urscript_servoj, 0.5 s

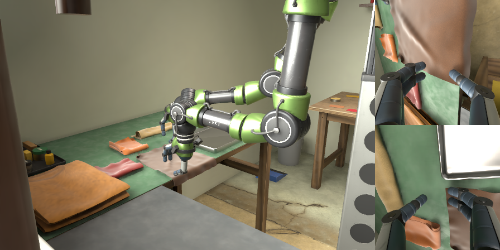R joints -14 20 62 -43 -36 -127, 694 -139 34, 29 -8 -96, -92 25 -30, 40, tips 0 -29 145, 12 28 146, -12 28 146. L joints -10 -3 96 0 -95 -14, 511 124 35, 56 -25 -79, -72 32 -61, 46, tips 0 32 146, 12 -31 147, -12 -31 146. Torso joints 668. Base. Camera -74 1053 534, 46 -83 -30, -87 -48 -1
servoj([-0.2364, 0.3467, 1.0889, -0.7444, -0.6343, -2.2175]) # right
rq_move(174) # right
set_thumb([0.000, -0.029, 0.145]) # right
set_index([0.012, 0.028, 0.146]) # right
set_middle([-0.012, 0.028, 0.146]) # right
servoj([-0.1769, -0.0564, 1.6840, -0.0078, -1.6631, -0.2421]) # left
rq_move(162) # left
set_thumb([0.000, 0.032, 0.146]) # left
set_index([0.012, -0.031, 0.147]) # left
set_middle([-0.012, -0.031, 0.146]) # left
set_torso([0.668])
set_base([0.000, 0.000, 0.0000])

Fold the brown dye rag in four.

servoj([-0.2649, 0.3543, 1.1510, -0.6514, -0.5284, -2.3917]) # right
rq_move(173) # right
set_index([0.012, 0.029, 0.146]) # right
servoj([-0.1768, -0.0567, 1.6800, -0.0064, -1.6570, -0.2430]) # left
rq_move(155) # left
set_thumb([0.000, 0.036, 0.146]) # left
set_base([0.000, 0.000, -0.0001])
